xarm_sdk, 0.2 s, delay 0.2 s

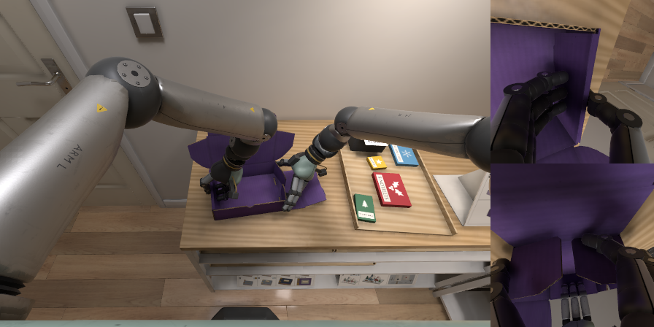R 543 -116 832, -18 56 -81, -98 -20 8, 126, tips 0 -89 136, 23 21 148, 0 85 139, -23 91 136. L 513 96 853, -6 41 -91, -14 90 42, 15, tips 0 18 144, 23 -14 145, 0 -14 146, -23 -14 145. Base. Head 0 53. Camera 126 -1 1507, 60 0 -80, 0 -100 0
right.set_servo_cartesian([542.8, -116.1, 832.5, 174.1, 35.9, -81.9])
right.set_gripper_position(850)
right.move_thumb(0.0, -88.8, 136.4)
right.move_index(23.0, 21.0, 147.7)
right.move_middle(0.0, 85.1, 139.2)
right.move_ring(-23.0, 90.5, 136.0)
left.set_servo_cartesian([513.1, 96.4, 853.4, 155.3, 0.0, -171.2])
left.set_gripper_position(98)
left.move_thumb(0.0, 18.2, 143.6)
left.move_index(23.0, -13.9, 145.1)
left.move_middle(0.0, -14.1, 145.6)
left.move_ring(-23.0, -13.8, 145.0)
base.move(0.0, 0.0, 0.0)
head.move(0.0, 52.7)

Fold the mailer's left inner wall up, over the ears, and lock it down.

right.set_servo_cartesian([542.4, -116.2, 820.1, 175.6, 36.3, -81.0])
right.move_thumb(0.0, -86.9, 137.5)
right.move_index(23.0, 13.6, 148.1)
right.move_middle(0.0, 85.0, 139.7)
right.move_ring(-23.0, 89.3, 136.7)
left.set_servo_cartesian([514.2, 95.4, 852.0, 155.0, -0.1, -171.2])
left.set_gripper_position(0)
left.move_thumb(0.0, -5.2, 132.4)
left.move_index(23.0, -3.9, 142.1)
left.move_middle(0.0, -2.5, 141.2)
left.move_ring(-23.0, -2.3, 141.8)
base.move(0.0, 0.1, 0.0)
head.move(0.2, 52.7)
